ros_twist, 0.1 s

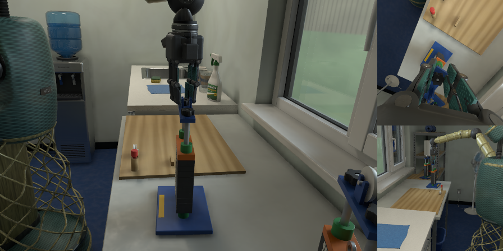R 875 -287 313, 1 -1 -100, 79 61 0, 27. Base. Camera 1065 -971 494, -23 91 -35, 97 26 4

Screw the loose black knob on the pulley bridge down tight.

twist: {linear: {x: 0.042, y: 0.000, z: -0.001}, angular: {x: -0.08, y: -0.01, z: -2.21}}
gripper: {position: 0.012}
cmd_vel: {linear: {x: 0.000, y: 0.000}, angular: {z: 0.00}}
